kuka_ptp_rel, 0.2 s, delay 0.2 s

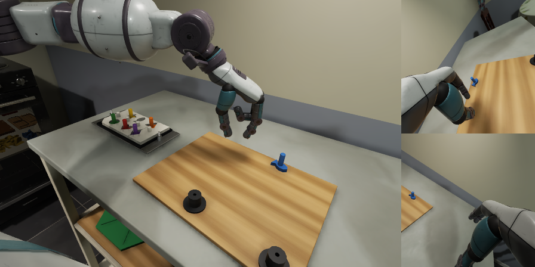R joints 10 66 83 126 80 -115 25, 383 -623 232, 0 0 -100, 94 -34 0, 119, tips 21 -14 152, 30 130 154, 6 130 155. L joints 138 16 -92 100 95 -52 9, 652 -241 95, 0 0 -100, -24 97 0, 13, tips 21 -35 153, 23 -82 155, 8 -54 93. Torso joints 278. Camera 175 -281 362, 83 24 -51, 29 -96 3

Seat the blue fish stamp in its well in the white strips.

R: PTP_REL {A1 0.01, A2 -0.04, A3 0.01, A4 0.09, A5 0.01, A6 -0.03, A7 0.03}
L: PTP_REL {A1 -0.22, A2 -4.35, A3 -0.07, A4 -3.59, A5 -0.86, A6 0.07, A7 1.26}
L: GRIP(12.2)
